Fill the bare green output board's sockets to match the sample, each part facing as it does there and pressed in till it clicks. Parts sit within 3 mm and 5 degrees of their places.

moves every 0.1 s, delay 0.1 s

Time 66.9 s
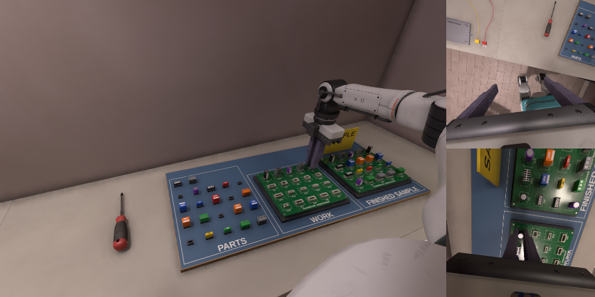C534 R578621399500600501530501405015e596542327 L429536258500600500574500567128e408483188 E458534

R500500500
R499499500
R499498500
hold
hold
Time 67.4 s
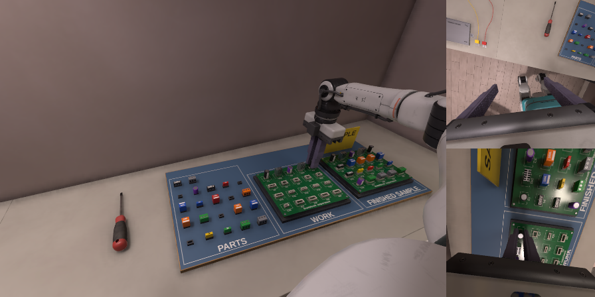C534 R578621398500600500531500405015e596542326 L429536258500600500574500567128e408483187 E458534

R499498500500500500516
hold
hold
hold
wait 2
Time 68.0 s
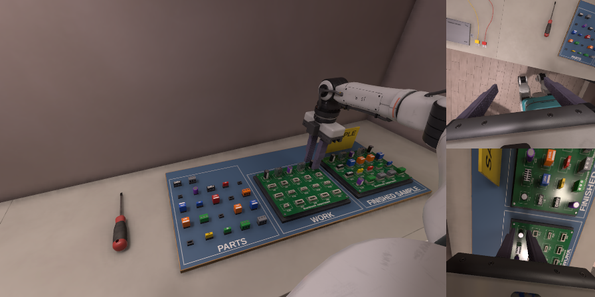C534 R578620398500600500531500405031e596542326 L429536258500600500574500567128e408483187 E458534

R501496500
R501486499
R498481499
R493484498
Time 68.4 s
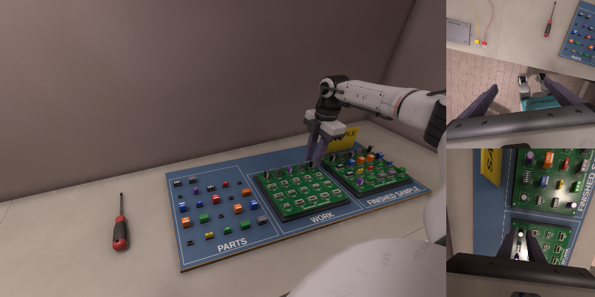C534 R578616398500600500531500405031e596541325 L429536258500600500574500567128e408483187 E458534

R483490496
R472494493
R462496491
R455497489
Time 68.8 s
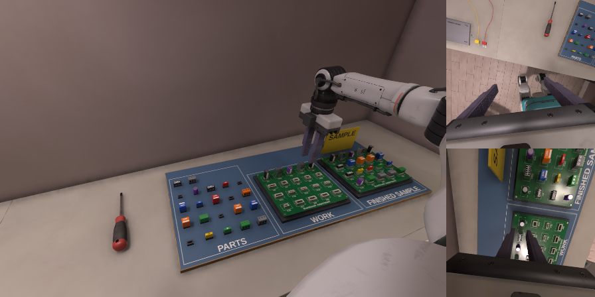C534 R568612396500600500531500405031e595541326 L429536258500600500574500567128e408483187 E458534

R452498488
R452498487
R452499487
R452501488
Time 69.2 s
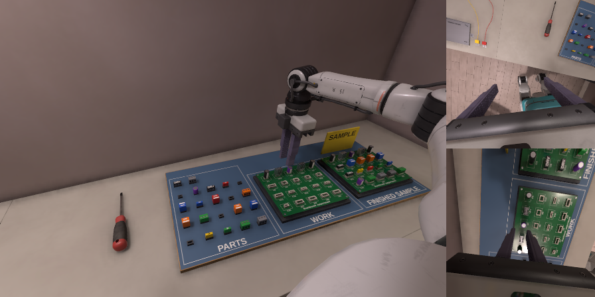C534 R547611390501600500531500405031e590540330 L429536258500600500574500567128e408483187 E458534

R452503488e479496512
R452504488e477494512
R451505488
R452507488
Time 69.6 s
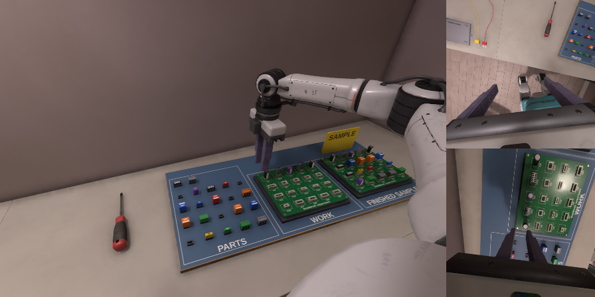C534 R526612385501600500531500405031e580538336 L429536258500600500574500567128e408483187 E458534

R452509488
R452510488
R454511489
R458510490
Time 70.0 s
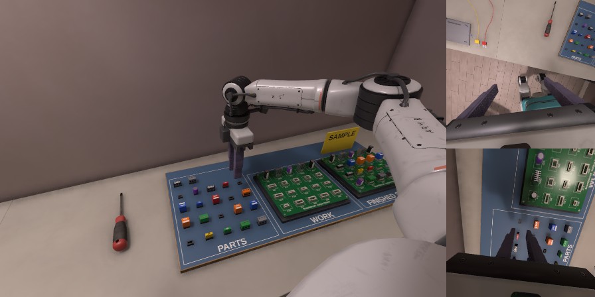C534 R505616380501600500531500405031e565539340 L429536258500600500574500567128e408483187 E458534

R466508491
R475506494
R485504497
hold
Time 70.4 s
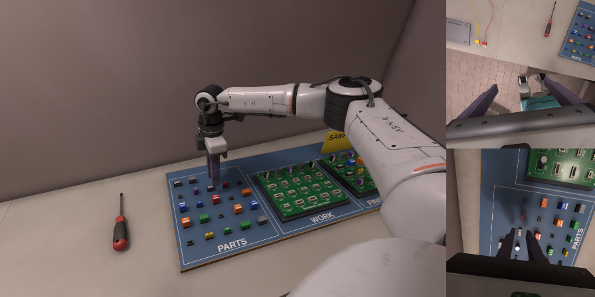C534 R491620376501600500531500405031e556540342 L429536258500600500574500567128e408483187 E458534

hold
hold
hold
R500509500e498499500
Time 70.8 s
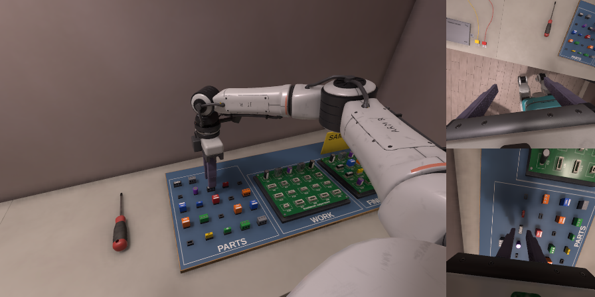C534 R490620376500600500531500405031e556540342 L429536258500600500574500567128e408483187 E458534

R500518500
R500518500
R501514500
R501507500
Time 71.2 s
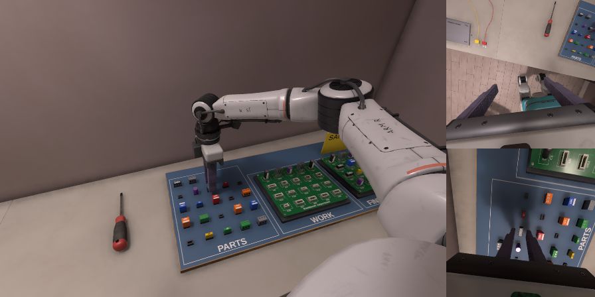C534 R490626376500600500531500405031e555542342 L429536258500600500574500567128e408483187 E458534

hold
hold
R500500500500500500470
hold
hold
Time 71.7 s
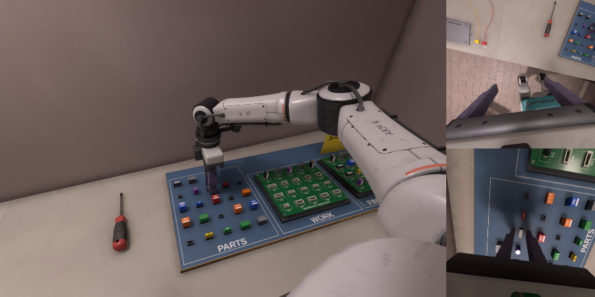C534 R491627376500600500531500405018e555542342 L429536258500600500574500567128e408483187 E458534

hold
hold
hold
R500497500
R500490500
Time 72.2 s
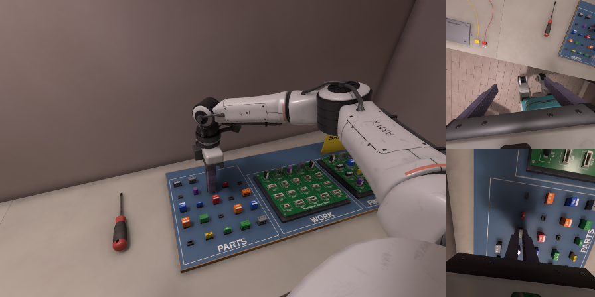C534 R491627376500600500531500405010e555542342 L429536258500600500574500567128e408483187 E458534

R503481500
R509473500
R518472500
R530478499
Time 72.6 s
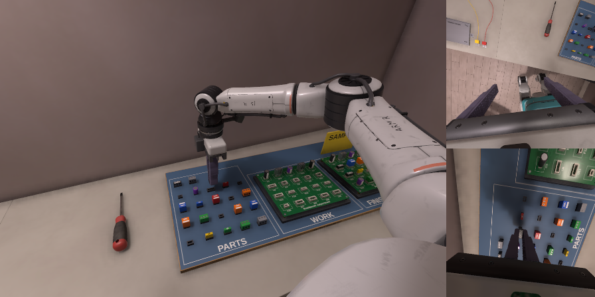C534 R495616376500600500531500405010e561538341 L429536258500600500574500567128e408483187 E458534

R541484498
R549486498
R552490498
R553495498
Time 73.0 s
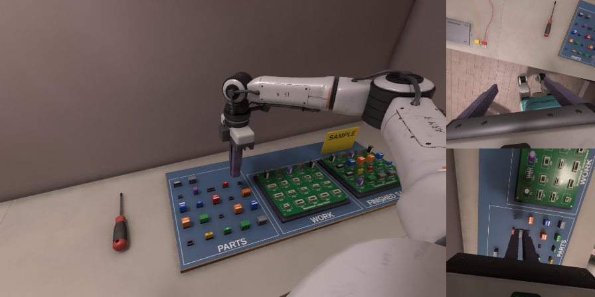C534 R518610375500600500531500405010e579538336 L429536258500600500574500567128e408483187 E458534

R550501498
R546504498
R537505499
R527505499
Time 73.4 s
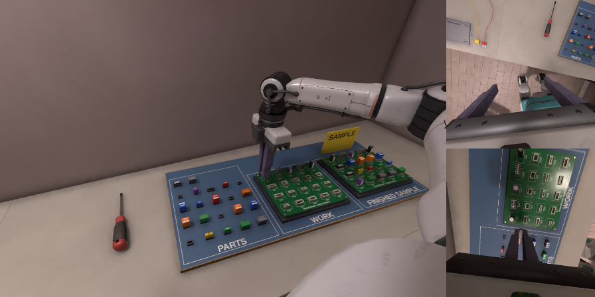C534 R535611375500600500531500405010e593540327 L429536258500600500574500567128e408483187 E458534

R516504500
R506502500
hold
hold
